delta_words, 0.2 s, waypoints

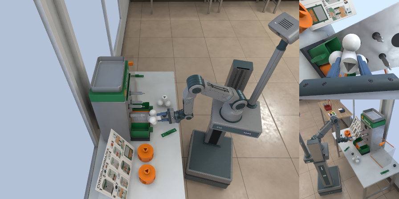R 55 1334 972, -98 20 1, -19 -92 34, 41. Base. Camera 1547, -1 76 65, 100 1 0

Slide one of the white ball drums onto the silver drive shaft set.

R left 2 up 3 away 15 tipaway 4 tipleft 8 close 10
